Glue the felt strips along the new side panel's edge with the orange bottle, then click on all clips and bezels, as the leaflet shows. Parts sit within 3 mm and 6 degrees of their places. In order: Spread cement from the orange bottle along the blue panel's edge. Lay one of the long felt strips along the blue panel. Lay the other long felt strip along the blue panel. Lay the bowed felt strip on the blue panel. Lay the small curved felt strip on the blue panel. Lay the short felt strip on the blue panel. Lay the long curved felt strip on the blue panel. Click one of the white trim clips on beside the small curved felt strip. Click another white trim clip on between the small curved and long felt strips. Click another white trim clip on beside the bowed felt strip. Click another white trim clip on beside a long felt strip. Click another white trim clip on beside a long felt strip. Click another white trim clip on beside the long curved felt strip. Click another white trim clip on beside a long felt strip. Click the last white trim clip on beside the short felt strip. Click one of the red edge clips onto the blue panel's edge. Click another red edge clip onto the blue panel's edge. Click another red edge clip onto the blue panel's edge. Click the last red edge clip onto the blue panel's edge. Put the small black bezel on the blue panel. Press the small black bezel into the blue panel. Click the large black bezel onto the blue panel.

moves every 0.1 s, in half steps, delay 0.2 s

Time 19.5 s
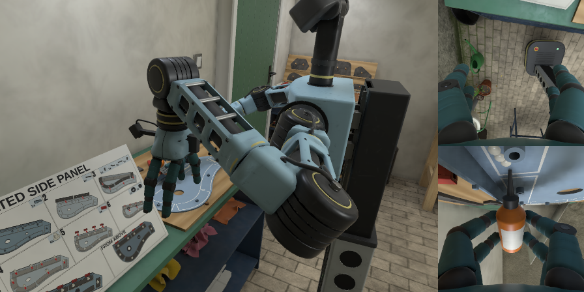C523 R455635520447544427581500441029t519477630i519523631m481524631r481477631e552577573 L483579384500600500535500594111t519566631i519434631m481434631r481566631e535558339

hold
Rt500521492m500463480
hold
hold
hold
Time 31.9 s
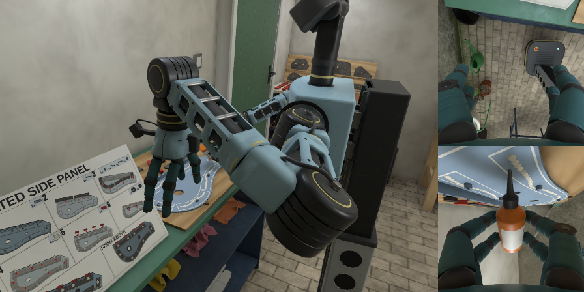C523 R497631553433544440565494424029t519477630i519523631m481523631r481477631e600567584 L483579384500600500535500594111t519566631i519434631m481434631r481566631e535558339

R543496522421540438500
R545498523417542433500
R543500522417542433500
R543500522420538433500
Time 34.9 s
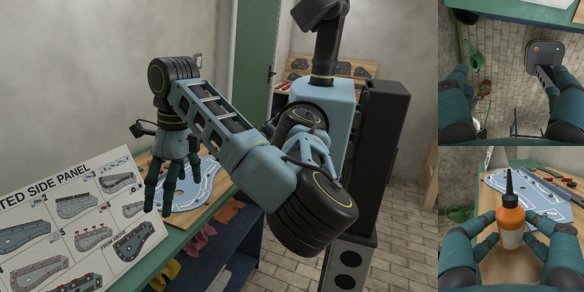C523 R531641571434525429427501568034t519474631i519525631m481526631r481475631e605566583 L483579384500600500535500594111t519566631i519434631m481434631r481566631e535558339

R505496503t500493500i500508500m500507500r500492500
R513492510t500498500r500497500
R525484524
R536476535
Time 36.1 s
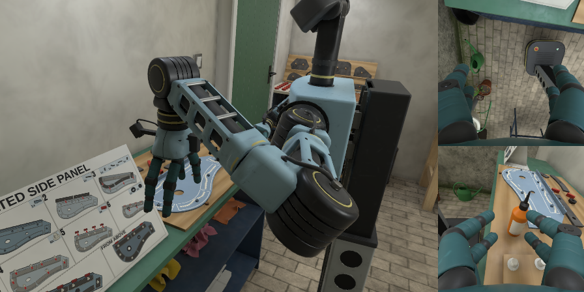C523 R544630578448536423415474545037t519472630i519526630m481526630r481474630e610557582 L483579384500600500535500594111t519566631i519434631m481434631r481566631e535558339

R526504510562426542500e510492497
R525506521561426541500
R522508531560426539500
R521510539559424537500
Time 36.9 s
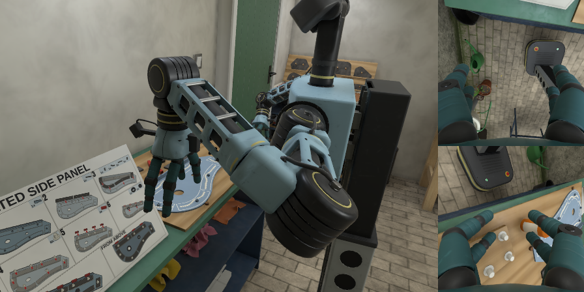C523 R552633587487578438450441437047t519468632i519531631m481531631r481469631e613552581 L483579384500600500535500594111t519566631i519434631m481434631r481566631e535558339

R502502576557418523500
R497500582558416520500
R492496586558416515500
R488498584556422512500
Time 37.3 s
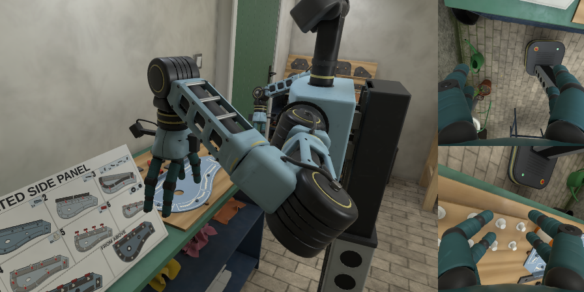C523 R554634600498593464499464407047t519468632i519532631m481531631r481469631e613552581 L483579384500600500535500594111t519566631i519434631m481434631r481566631e535558339

R489502568545436508500
R491508549533454506500
R495508525520474502500
hold
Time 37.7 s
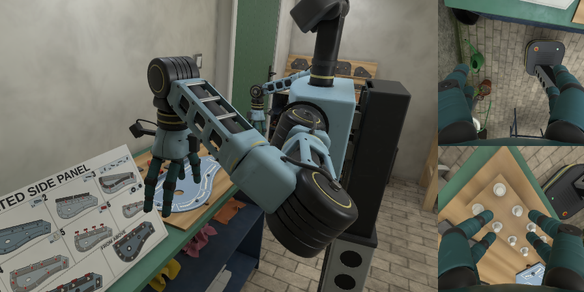C523 R552634615501600494543494410047t519468632i519532631m481531631r481469631e612551581 L483579384500600500535500594111t519566631i519434631m481434631r481566631e535558339

hold
R502500499
hold
B500500501
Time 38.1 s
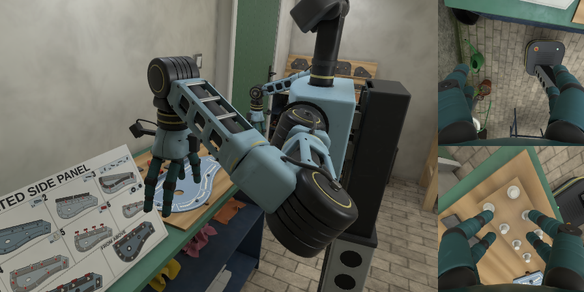C523 R551635617501600500550500413047t519468632i519532631m481531631r481469631e612552581 L483579384500600500535500594111t519566631i519434631m481434631r481566631e535558339

B499496507
B496488518
B494478531
B492470544
B490463555
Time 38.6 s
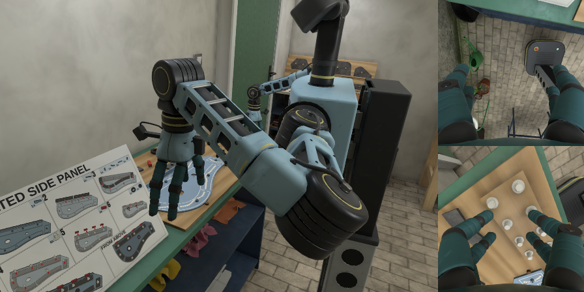C523 R547635618501600500553500415047t519468632i519532631m481531631r481469631e611552584 L487580382501600500532500595111t519566631i519434631m481434631r481566631e539558340

B489457563
B488452570
B488449575
B487447578
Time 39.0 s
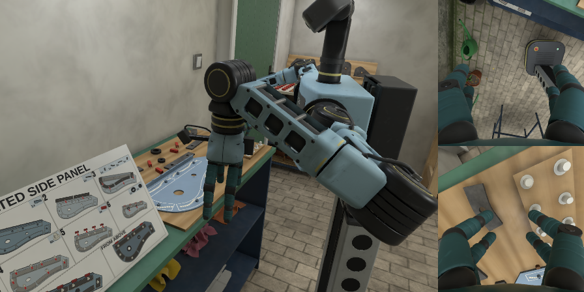C523 R530635624500600500566500425047t519468632i519532631m481531631r481469631e599552599 L511579382500600500516500599111t519566631i519434631m481434631r481566631e566558347

B487447578
B488449575
B489453570
B490457563
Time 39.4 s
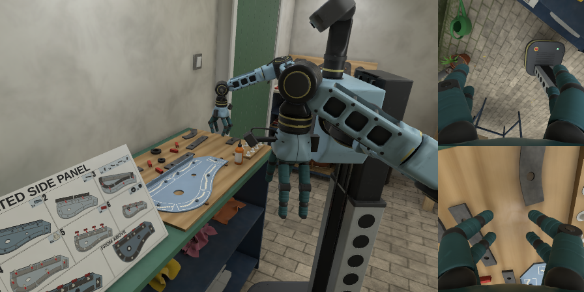C523 R506635628500600500581500442047t519468632i519532631m481531631r481469631e579552619 L542579388500600500493500600111t519566631i519434631m481434631r481566631e603558365

B491464554
B492471542
B494480530
R502496496500500502500 B496489517
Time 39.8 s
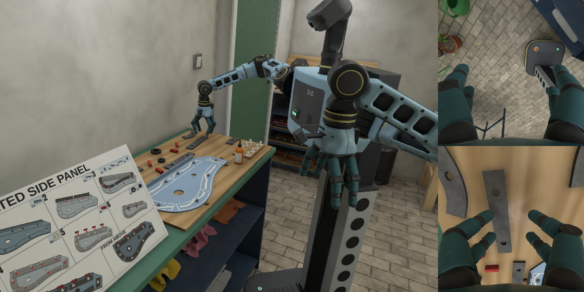C523 R486636626501600500590499457047t519468632i519532631m481531631r481469631e558552631 L563579397500600500476500597111t519566631i519434631m481434631r481566631e629558386

hold
hold
hold
hold
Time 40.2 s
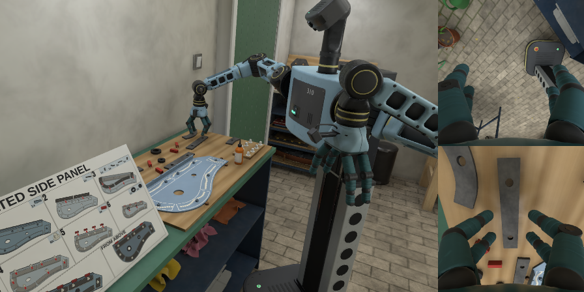C523 R482635625500600500592500461047t519468632i519532631m481531631r481469631e552551634 L569579399500600500471500596111t519566631i519434631m481434631r481566631e637558394

hold
hold
hold
hold
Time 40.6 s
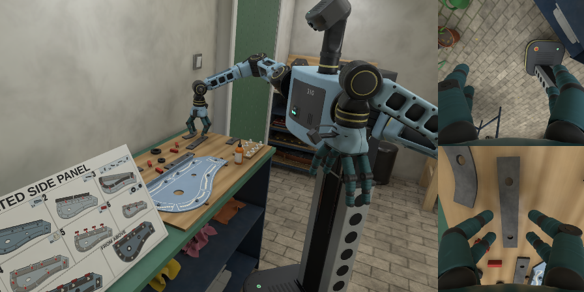C523 R481636625500600500592500461047t519468632i519532631m481531631r481469631e552551634 L569579399500600500471500596111t519566631i519434631m481434631r481566631e637558394

R500514500
R498532500
R498554502
R498564502
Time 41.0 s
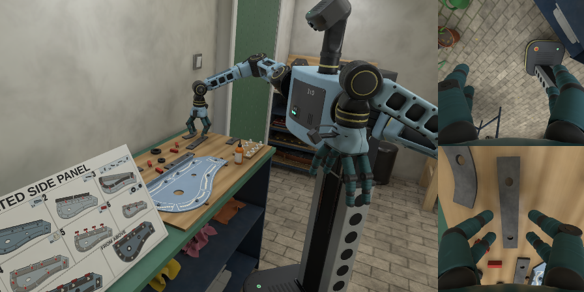C523 R481637625500600500592500461047t519468632i519532631m481531631r481469631e552552634 L569579399500600500471500596111t519566631i519434631m481434631r481566631e637558394

R500556502
R502538500
R504518500
hold
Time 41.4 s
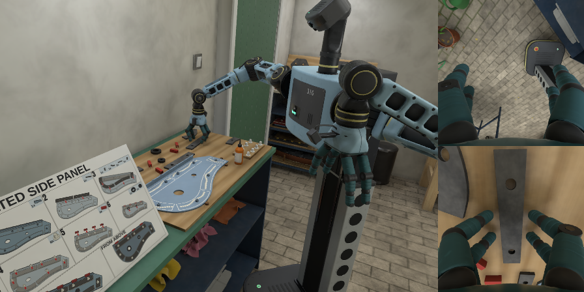C523 R481647625500600500592500461047t519468632i519532631m481531631r481469631e548556633 L569579399500600500471500596111t519566631i519434631m481434631r481566631e637558394

hold
R502504500m500501500
Rt500501499
hold
R502502500i500501500
hold
Rm500502500
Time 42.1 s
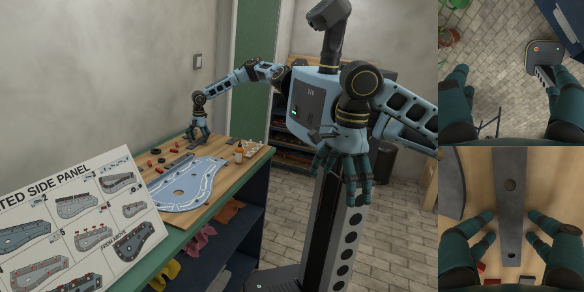C523 R481648625500600500592500461046t519469631i519531631m481531631r481469631e548557633 L569579399500600500471500596111t519566631i519434631m481434631r481566631e637558394

R502500500t500504501i500495500m500496500r500505500
R502502500m500495500
Rt500505500
Rt500505500i500495500m500495500r500506500
R502502500t500506500i500495500m500495500r500506500
Rt500505500i500495500m500495500
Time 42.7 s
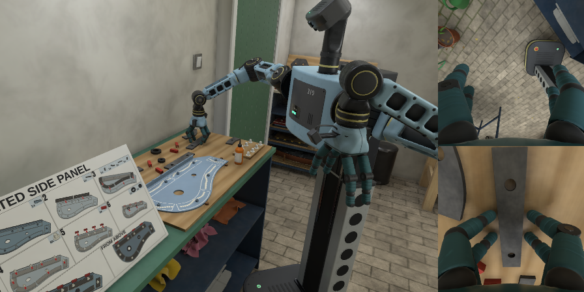C523 R481648625500600500592500461040t519472631i519529631m481528631r481471631e548557633 L569579399500600500471500596111t519566631i519434631m481434631r481566631e637558394

Rt500501500i500494500m500499500r500506500
R502502500i500494500r500506500
Rm500501500r500507500
Ri500497499r500507499
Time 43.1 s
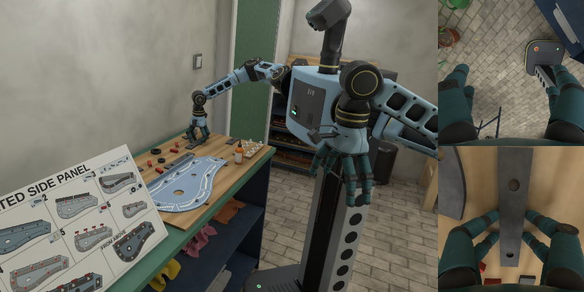C523 R481648625500600500592500461034t519477631i519527632m481525631r481474632e548557633 L569579399500600500471500596111t519566631i519434631m481434631r481566631e637558394

R502502500i500499499r500505499
R502494500t500505499i500493498m500494499r500507498
R504482498t500508498i500488497m500488497r500512496
R502462492t500509497i500485496m500486496r500513496
